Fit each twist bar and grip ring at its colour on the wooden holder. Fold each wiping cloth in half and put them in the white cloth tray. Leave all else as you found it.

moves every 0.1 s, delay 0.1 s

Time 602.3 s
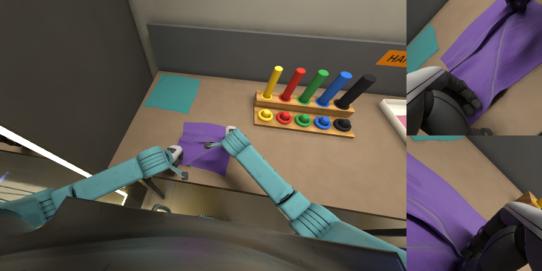C558 R525650335500600501521499598000t515530624i521544624m504546625e566607253 L473649308498599487484486402030t515476624i521431625m505431625e404601258 E509557

Lm499500499
hold
Lm499500500
hold
R500503500
Lm501500500
hold
R500502500
hold
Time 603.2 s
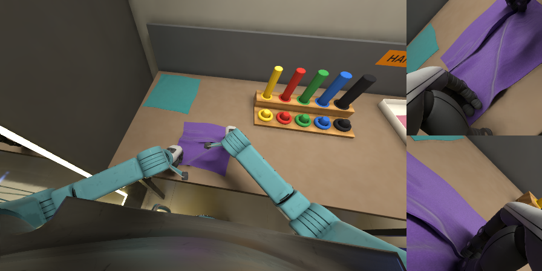C558 R525650335500600501521499598000t515531624i521544624m505545624e566607253 L473649308498599487484486402030t515476624i521431625m504431625e404601258 E509557

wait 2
R500500499 L500494501t500504500i500495500m500495500
R500499499 L500488502t500507500i500491500m500493500
R500496500 L501482508501500500500i500493500
R500494500 L502481513i500497500
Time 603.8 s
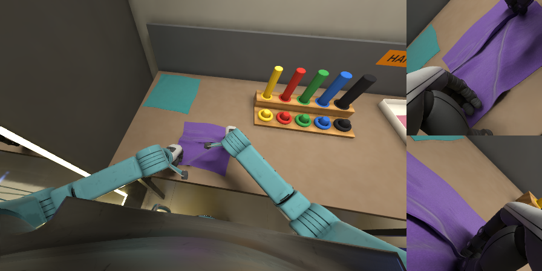C558 R525650334500600501521499598000t515531624i521545624m505544624e566607253 L473647308498599486484486402037t515479624i521426625m504427625e404600258 E509557

R500492501 L504486519502501500500
R500492501 L505493524503501499500
R500493500 L505497527504501499500
R500493500 L505498527504501499500
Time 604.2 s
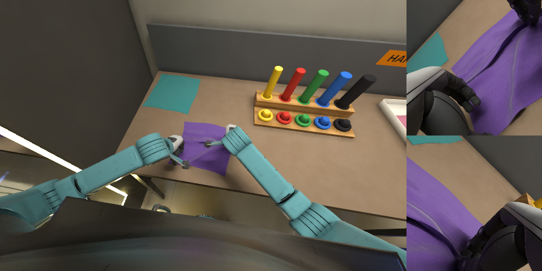C558 R525647335500600501521499598000t515531624i521545624m505544624e566607253 L474641315498599489483489402044t515482624i521423625m504424625e406600263 E509557

R500493500 L505498527503501500500
R500493500 L505498527503501499500
R500493500 L505497526504502499500
R500493500 L504497526504502499500
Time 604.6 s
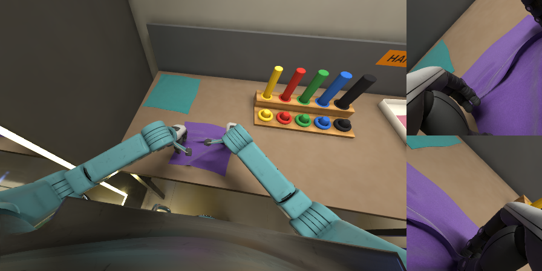C558 R525644334500600501521499598000t515531624i521545624m505544624e566606254 L476640328499600494482494402044t515483624i521423625m504424625e409599269 E509557

R500494500 L504498524503501499500e506496513
R500495500 L504498520503500500500e505496511
R500496500 L503498516503500500500
R500497500 L502499512
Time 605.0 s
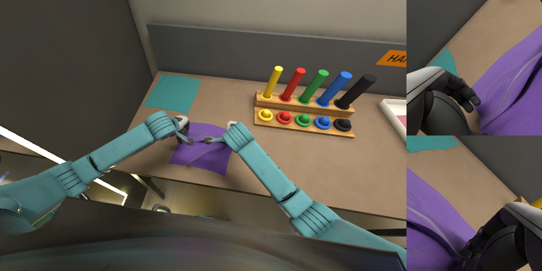C558 R525642334500600501521499598000t515531624i521545624m505544624e566606254 L478639338500600499480499402044t515483624i521423625m504424625e412598274 E509557

R500498500 L501500506501501499500
hold
hold
hold
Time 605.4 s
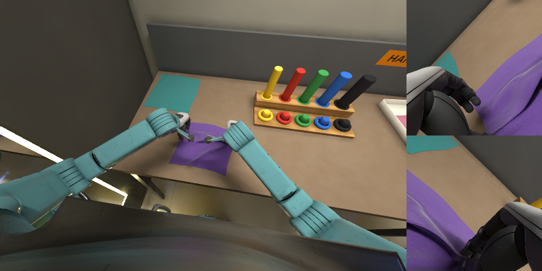C558 R525641334500600501521499598000t515531624i521545624m505544624e566606255 L478639342500600500479500402044t515483624i521423625m504424625e413598275 E509557

L501504500
L503508500
L505512500
L505515500
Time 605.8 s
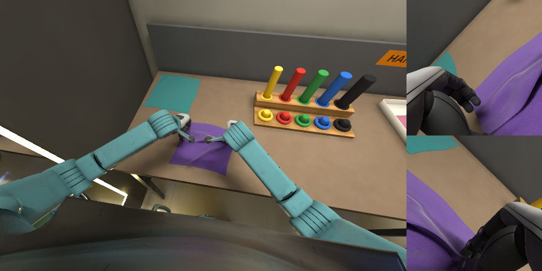C558 R525641334500600501521499598000t515531624i521545624m505544624e566606255 L479641342500600501479501402044t515483624i521423625m504424625e413598275 E509557

L503516500
L501516500
L501512500
L500508500
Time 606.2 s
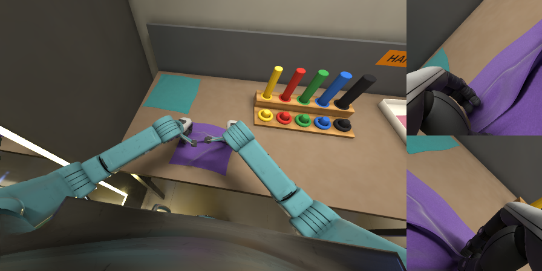C558 R525641334500600501521499598000t515531624i521545624m505544624e566606255 L480648342500600500479500402044t515483624i521423625m504424625e416600274 E509557

L500504500
L500502500
hold
hold
hold
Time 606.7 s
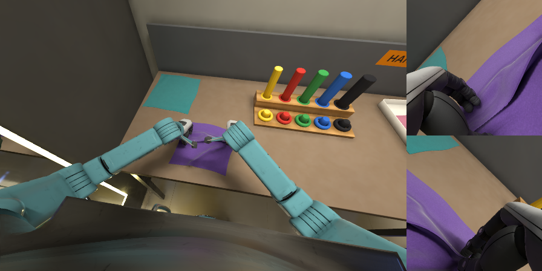C558 R525641334500600501521499598000t515531624i521545624m505544624e566606255 L480650342500600501479501402044t515483624i521423625m504424625e416600273 E509557

hold
L500501500
L500502500
L500502500
L500502500
hold
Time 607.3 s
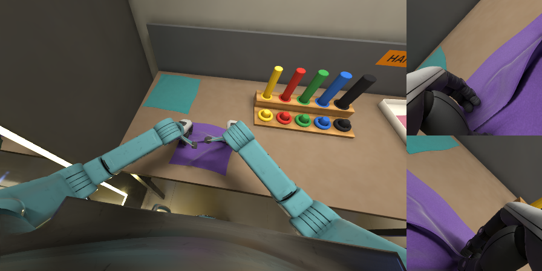C558 R525641334500600501521499598000t515531624i521545624m505544624e566606255 L480650342500600501479501402044t515483624i521423625m504424625e416600273 E509557

L500502500
Lt501500500
hold
Lm499499501
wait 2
Lt501506500i500494500m500492500
L499502500500499501500t501514500i500489500m500485500
Lt501516500i500489500m500482500
L500502499500500500500t501515500m500485500
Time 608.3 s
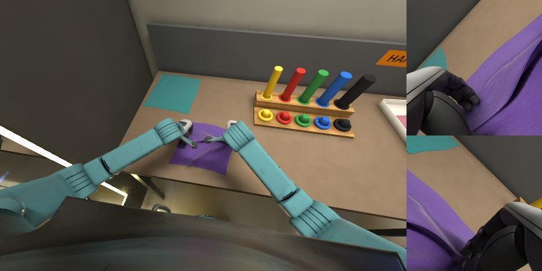C558 R525641335500600501521499598000t515531624i521545624m505544624e566606255 L480650342500600501480501402052t515486624i521419625m504419625e416600273 E509557

Lt501512499m500490500
hold
Lt500502500i500501500
Lt500487501i500507500m500503500
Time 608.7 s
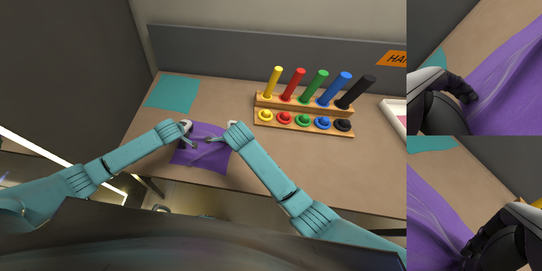C558 R525641335500600501521499598000t515531624i521545624m505544624e566606255 L480650342500600501480501402076t516500624i521412625m504406625e416601273 E509557

Lt500473500i499514500m500509500
Lt501462496i499520498m501513499
L499501501t501469496m501512500
Lt501480496i500510498m500510499
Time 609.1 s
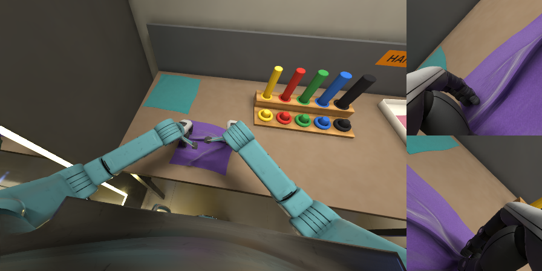C558 R525641335500600501521499598000t515531624i521545624m505544624e566606255 L480650342500600501480501402050t515484625i521425625m504413625e416600273 E509557

Lt500496500i500505500m500510500
Lt499503502i500502501
Lt499505502i500500501
Lm500504500
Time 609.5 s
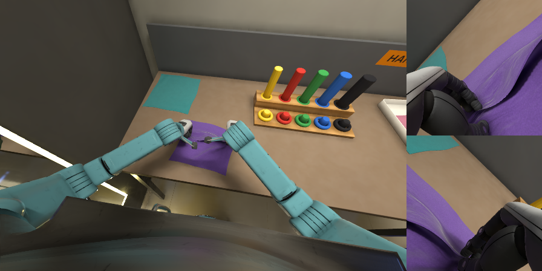C558 R525641335500600501521499598000t515531624i521545624m505544624e566606255 L480651342500600501480501402022t516466622i520435624m504424624e416600273 E509557

Lt500503501
Lt500503501m500502501
Lt500503501
hold
Li501500501m500501500
Rt501508498 Lt500502500
hold
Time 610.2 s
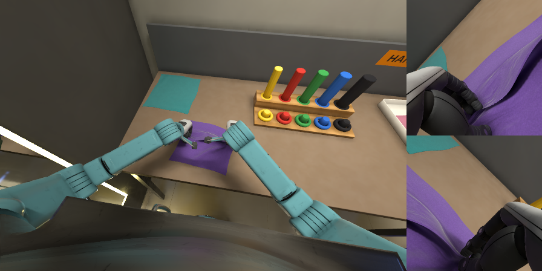C558 R525641334500600501521499598000t515532624i521545624m505544624e566606255 L480650342500600501480501402026t515472624i521434625m504427625e416600273 E509557

Lm500502500
hold
hold
Lm500501500
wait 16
Lt500496499i500502499m500503499
Lt500492499i499505499m500504499
hold
hold
L500502500t500496499i500503499m500503500
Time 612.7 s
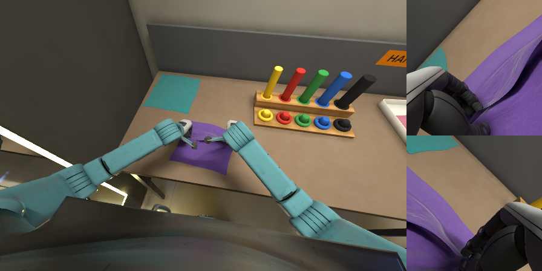C558 R525641334500600501521499598000t514532624i521545624m505544624e566606255 L480650342500600501480501402018t515467623i521438624m504430625e416600273 E509557

Lm500504500
L500501499
Lt500498500i500501500
Li500501500
hold
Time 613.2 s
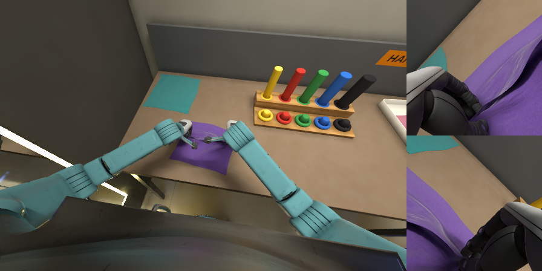C558 R525641334500600501521499598000t514532624i521545624m505544624e566606255 L480650342500600502480502402012t516463622i521441624m504432625e416600273 E509557

L500502500t500498500i500502500m500503500
Lm500504499
Li500502500
Lt500498500i500502500m500504500
hold
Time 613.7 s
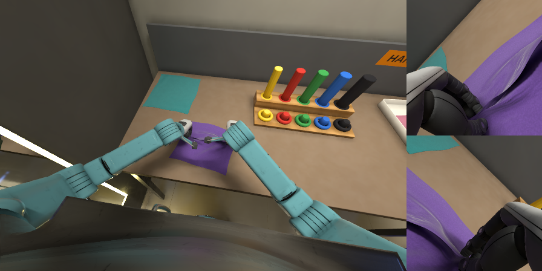C558 R525641334500600501521499598000t514532624i521545624m505544624e566606255 L480651342500600502480502402008t516462623i521443624m504433624e416600273 E509557

Lt500498499i500502500
Lt500498499m500504499
Li500502499
hold
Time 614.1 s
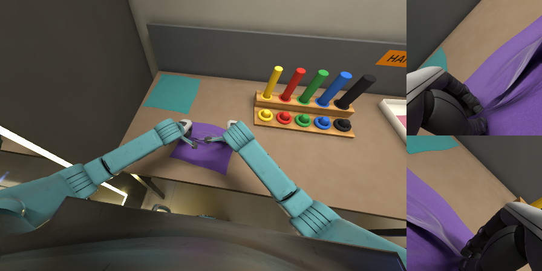C558 R525641334500600501521499598000t514532624i521545624m505544624e566606255 L480650342500600502479502402006t516460622i521444624m504435625e416600273 E509557

hold
Li500502500
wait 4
R500498500500499500500 L500498499t500497500
R500496500 L500494499
R501494500 L500488500499499500500i500502499m500502500
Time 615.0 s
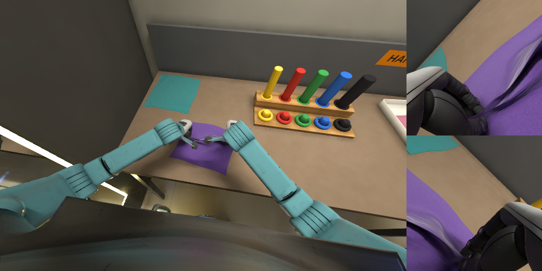C558 R525640334500600501520499598000t514532624i521545624m505544624e567606255 L480650342500600501480501402004t516460623i521445624m504437624e416600273 E509557

R501493500500499500500 L499485500t500497499i500503499m500502500
R501492499 L499484500t500497499
R500492499 L500483501500499500500i500504499
R500492499500499500500 L500483501m500501500
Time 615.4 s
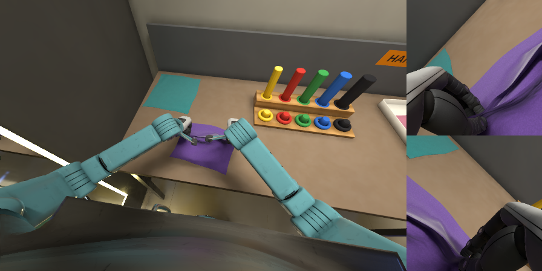C558 R525637334500600501519499598000t514532624i521545624m505544624e567606255 L480644342500600500481500402003t516460623i521444624m504439624e416600274 E509557

R500492500 L500484500
R501492500499499500500e505497506 L500484500499499500500t500496499m500501500
R500492500e508496508 L500484500
R501493500500499500500e508496507 L500485500m500501500
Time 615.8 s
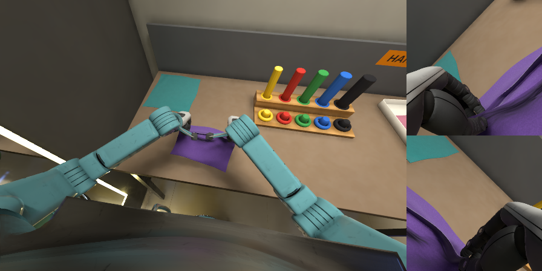C558 R525633334500600501518499598000t514532624i521545624m505544624e568605256 L480637342500600500482500402003t516460623i521445625m504439624e416599276 E509557

R500494499500499500500e507496506 L499488500i500504499
R500495499 L500491500
R500497500 L500493500m500501500
L500496500500499500500i499505499
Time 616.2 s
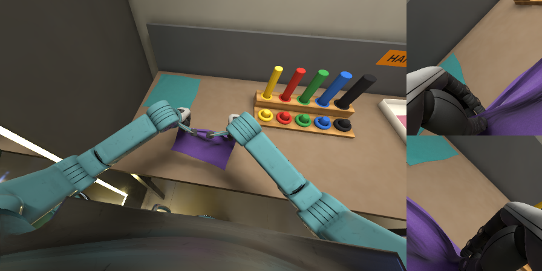C558 R525631334500600501517499599000t514532624i521545624m505544624e571603259 L480632342500600499482499402002t516460623i521445625m504440624e415598277 E509557

R500499500 Lt500495499
Lm500502499
Lt500494498i500505498
Lt500493498
Lm500502500
hold
L500499500
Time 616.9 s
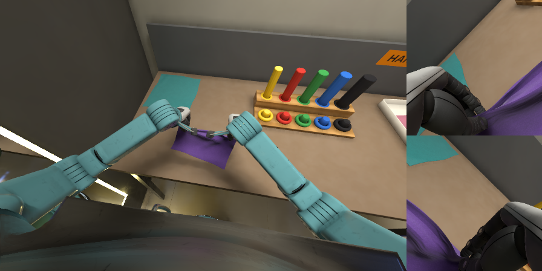C558 R525631334500600501517499599000t514532624i521545624m505544624e571603259 L480631342500600500483500401002t516460624i521445625m504441624e415597278 E509557

R500495499 L501494499i499506498
R500489499501499500500 L501488498501500500500
R501482499 L501482498502500500500
R502479498501499499500 L500478497502500500500
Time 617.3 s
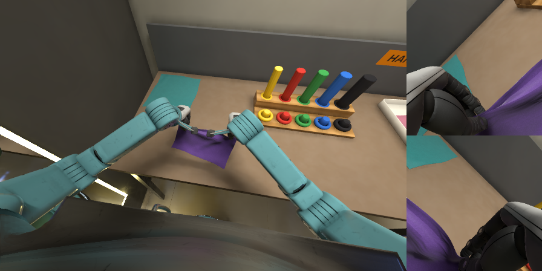C558 R525628334500600501516499599000t514532624i521545624m505544624e571603259 L480628341500600500483500401002t516460624i521445625m504441625e416597278 E509557

R501477497502499499500 L501476497502499500500
R502477496502500500500 L501477496502499500500
R504477495503500500500 L503477494503499499500
R505478493503499499500 L505478492504500499500e501497505
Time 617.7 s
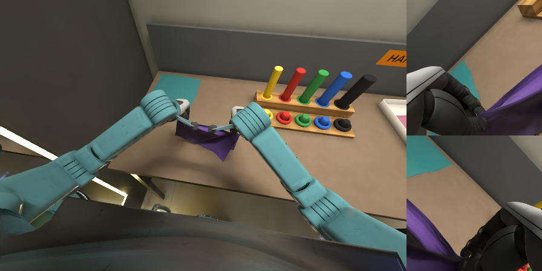C558 R526618332500600504516496599000t514532624i521545624m505544624e571602261 L480618340500600504484504401002t515460624i521445625m504441625e416596280 E509557

R507480491504499499500 L507479489504500499500e503498505
R508481489505499499500 L508481488505499500500e505500503
R510483487505499499500 L510482486505499499500
R510484487505499499500 L510484485506499499500
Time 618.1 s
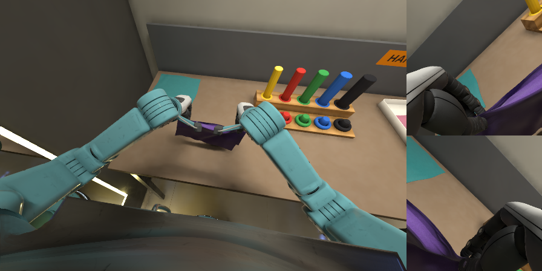C558 R529609328501599511514489598000t514532624i521545624m505544624e574602261 L484609335501599511485511402002t515460624i521445625m504441625e417596282 E509557

R510486488505500499500 L509486486505499499500i500506498
R508488489505500499500 L508488488504499500500
R507491491504499499500 L507491491504499500500
R505494493e509498498 L505494493
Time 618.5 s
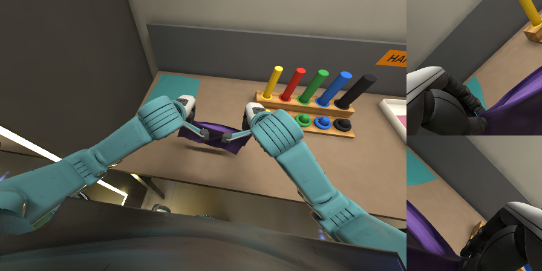C558 R534603324502598519513481597000t514532624i521545624m505544624e579602258 L487603330502598518487518403002t515460624i521445625m504441625e421597282 E509557

R503497497501500500500 L503497496501500500500
L501499499
hold
hold
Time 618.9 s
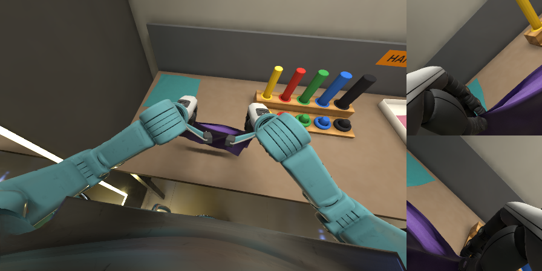C558 R535602323502598521513479597000t514532624i521545624m505544624e581602257 L489602329502598520487520403002t515460624i521446625m504441625e422597282 E509557

hold
hold
hold
hold
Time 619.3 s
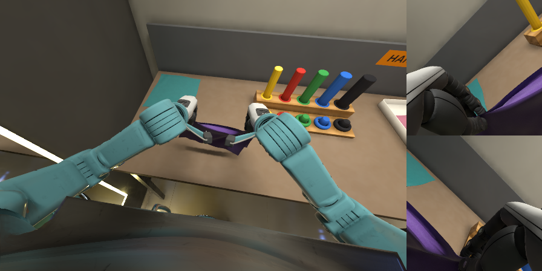C558 R535602323502598520513479597000t514532624i521545624m505544624e581602257 L489602329502598520487520403002t515460624i521446625m504441625e422597282 E509557

hold
hold
hold
hold
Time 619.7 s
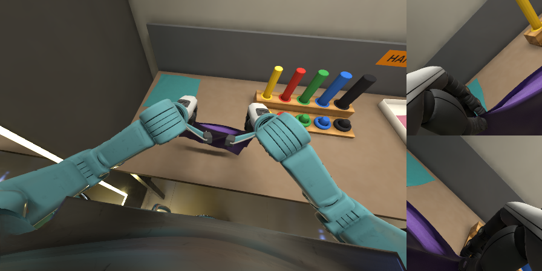C558 R535602323502598520513479597000t514532624i521545624m505544624e581602257 L489602329502598520487520403002t514460624i521446625m504441625e422597282 E509557

hold
hold
hold
hold
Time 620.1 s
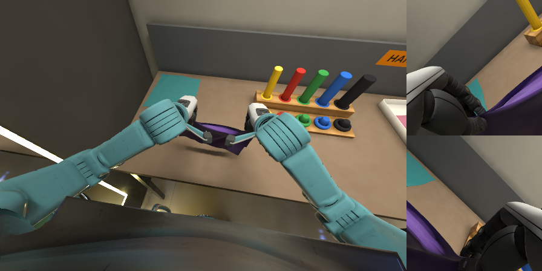C558 R535602323502598520513479597000t514532624i521545624m505544624e581602257 L489602329502598520487520403001t514460624i521446625m504441625e422597282 E509557

hold
hold
Lm500502499
hold
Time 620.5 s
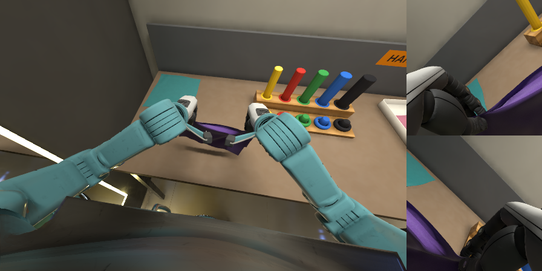C558 R535602323502598520513479597000t514532624i521545624m505544624e581602257 L489602329502598520487520403001t514460624i521446625m504441625e422597282 E509557

hold
hold
hold
hold
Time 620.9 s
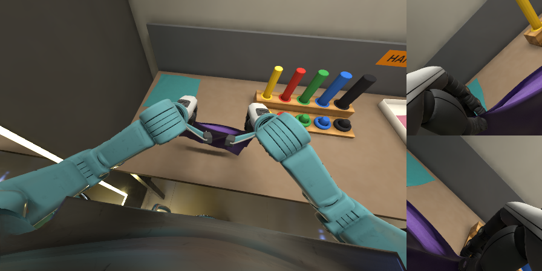C558 R535602323502598520513479597000t514532624i521545624m505544624e581602257 L489602329502598520487520403001t514460624i521446625m504441624e422597282 E509557

hold
B500497500
B501492500
B501487500
B502483501
B502478501
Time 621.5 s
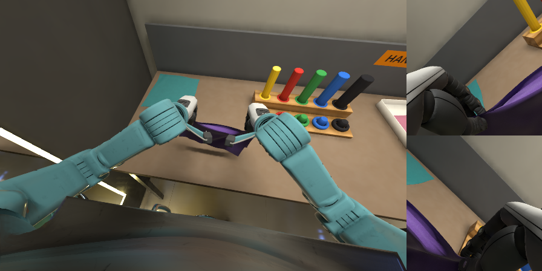C558 R535602323503598520513479597000t514532624i521545624m505544624e583602257 L489602329502598520487520403001t514460624i521446625m504441624e424597282 E509557

B502473501
B503468501
B504464501
B504460501
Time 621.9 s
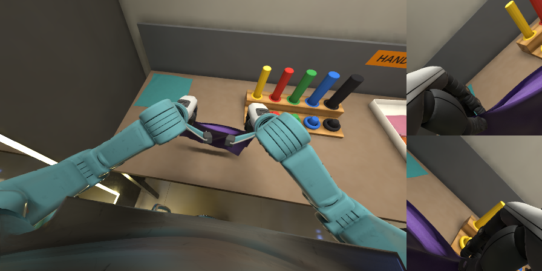C558 R535602323503598520513479597000t514532624i521545624m505544624e584602257 L489602329502598520487520403001t514460624i521446625m504441624e425597282 E509557

R500500500 B504456501
B504452501
B505448501
B505444502
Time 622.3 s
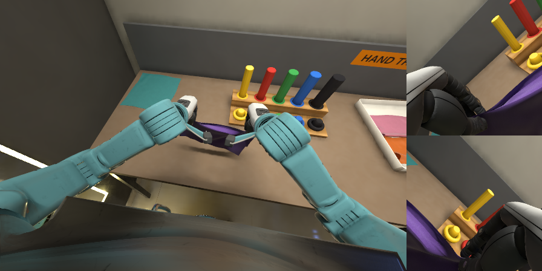C558 R535602323503598520513479597000t514532624i521545624m505544624e581602257 L489602329502598520487520403001t514460624i521446625m504441624e423597282 E509557

B506442502
B506439502
B506436501
B506434502
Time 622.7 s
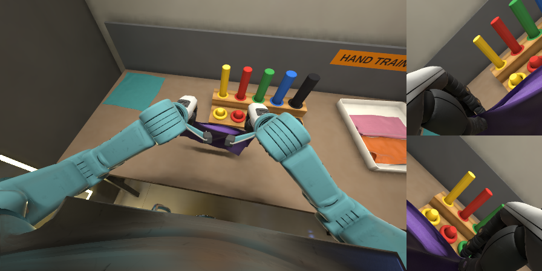C558 R535602323503598520513479597000t514532624i521545624m505544624e581602257 L489602329502598520487520403001t514460624i521446625m504441624e423597282 E509557

B506432502
B506431502
B507429502
B507428502
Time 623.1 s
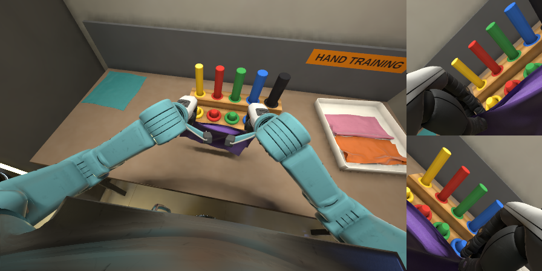C558 R535602323502598520513479597000t514532624i521545624m505544624e581602257 L489602329502598520487520403001t514460624i521446625m504441624e422597282 E509557

B507428502
B507428502
B507427502
B507427502
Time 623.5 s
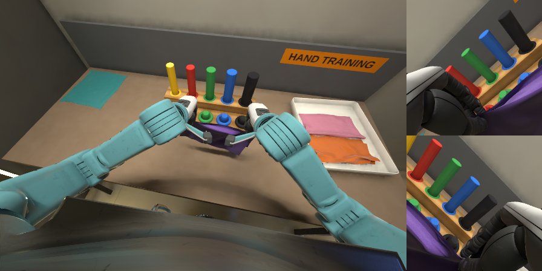C558 R535602323502598520513479597000t514532624i521545624m505544624e585602257 L489602329502598520487520403001t514460624i521446625m504441624e426597282 E509557

B507428502
B506430502
B506431502
B506433502
